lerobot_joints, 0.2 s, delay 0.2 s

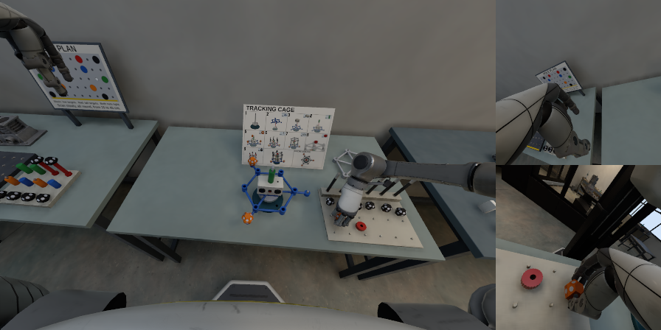R joints 55 69 -93 85 -61 72 43, 425 -355 827, 0 0 -100, -87 50 0, 31, tips 14 25 134, 27 72 135, 8 73 135, -11 44 65. L joints 89 104 -60 135 84 -91 81, 503 417 1312, 0 0 -100, -87 -49 0, 35, tips 13 -16 134, 16 -87 136, 7 -47 80, -11 -43 71. Torso joints 792. Base. Camera 132 2 1486, 64 2 -77, 3 -100 0
{"right_j1.pos": 54.7, "right_j2.pos": 68.9, "right_j3.pos": -92.7, "right_j4.pos": 85.4, "right_j5.pos": -61.3, "right_j6.pos": 72.4, "right_j7.pos": 42.8, "right_grip.pos": 30, "right_thumb_x.pos": 14.4, "right_thumb_y.pos": 25.3, "right_thumb_z.pos": 133.9, "right_index_x.pos": 27.2, "right_index_y.pos": 72.5, "right_index_z.pos": 135.5, "right_middle_x.pos": 7.7, "right_middle_y.pos": 73.3, "right_middle_z.pos": 134.9, "right_ring_x.pos": -10.7, "right_ring_y.pos": 43.6, "right_ring_z.pos": 65.3, "left_j1.pos": 88.7, "left_j2.pos": 103.7, "left_j3.pos": -60.2, "left_j4.pos": 134.5, "left_j5.pos": 84.4, "left_j6.pos": -91.0, "left_j7.pos": 81.2, "left_grip.pos": 34, "left_thumb_x.pos": 12.9, "left_thumb_y.pos": -15.6, "left_thumb_z.pos": 133.7, "left_index_x.pos": 15.8, "left_index_y.pos": -86.6, "left_index_z.pos": 135.5, "left_middle_x.pos": 6.9, "left_middle_y.pos": -46.7, "left_middle_z.pos": 79.8, "left_ring_x.pos": -11.1, "left_ring_y.pos": -43.4, "left_ring_z.pos": 71.0, "t1.pos": 791.8, "forward.pos": 0.0, "left.pos": 0.0, "turn_left.pos": 0.0}

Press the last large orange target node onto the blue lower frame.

{"right_j1.pos": 58.9, "right_j2.pos": 70.2, "right_j3.pos": -89.8, "right_j4.pos": 89.2, "right_j5.pos": -56.7, "right_j6.pos": 72.0, "right_j7.pos": 55.2, "right_grip.pos": 16, "right_thumb_x.pos": 20.4, "right_thumb_y.pos": 70.3, "right_thumb_z.pos": 114.0, "right_index_x.pos": 22.9, "right_index_y.pos": 48.0, "right_index_z.pos": 126.5, "right_middle_x.pos": 5.9, "right_middle_y.pos": 51.4, "right_middle_z.pos": 125.0, "right_ring_x.pos": -10.7, "right_ring_y.pos": 44.7, "right_ring_z.pos": 61.3, "left_j1.pos": 88.6, "left_j2.pos": 103.7, "left_j3.pos": -60.2, "left_j4.pos": 134.5, "left_j5.pos": 84.4, "left_j6.pos": -91.0, "left_j7.pos": 81.2, "left_grip.pos": 34, "left_thumb_x.pos": 13.0, "left_thumb_y.pos": -15.3, "left_thumb_z.pos": 133.7, "left_index_x.pos": 16.3, "left_index_y.pos": -87.0, "left_index_z.pos": 135.5, "left_middle_x.pos": 6.9, "left_middle_y.pos": -46.8, "left_middle_z.pos": 79.7, "left_ring_x.pos": -11.1, "left_ring_y.pos": -43.6, "left_ring_z.pos": 70.7, "t1.pos": 791.7, "forward.pos": 0.0, "left.pos": 0.2, "turn_left.pos": 0.0}
